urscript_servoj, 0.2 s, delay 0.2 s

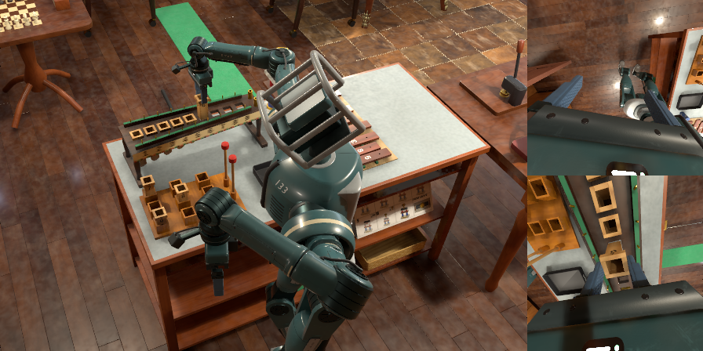R joints 75 94 -76 74 -88 89 -41, 327 -655 260, 0 2 -100, 37 -93 -1, 41. L joints 3 126 31 117 -42 99 -141, 292 297 511, 0 0 -100, 0 -100 0, 110. Torso joints 493. Base. Camera 283 1056 1577, -8 -70 -71, -100 9 2
servoj([1.3022, 1.6354, -1.3270, 1.2937, -1.5324, 1.5573, -0.7226]) # right
rq_move(160) # right
servoj([0.0577, 2.2010, 0.5334, 2.0338, -0.7384, 1.7198, -2.4539]) # left
rq_move(0) # left
set_torso([0.493])
set_base([0.000, 0.000, 0.0000])

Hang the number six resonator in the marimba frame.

servoj([1.2035, 1.6155, -1.4149, 1.2765, -1.4774, 1.3780, -0.7311]) # right
rq_move(183) # right
